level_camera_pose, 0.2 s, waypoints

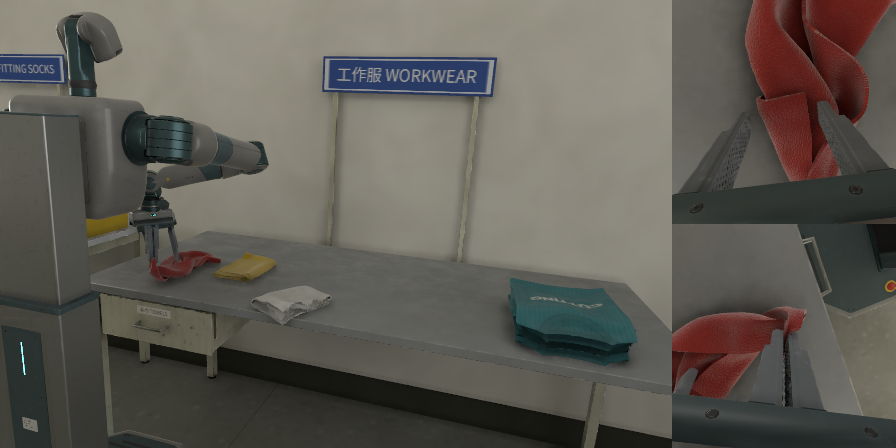R -597 477 1487, 0 100 0, -75 0 -67, 4. L -606 525 1627, 20 98 0, 98 -20 4, 73. Base. Camera 1375, 1 22 98, 100 -5 0
R351619622500600500425500433004 L348631657520598500598480504073 B500500500

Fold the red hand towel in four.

R351619622500600499426500433000 L349635657520598501598480504073
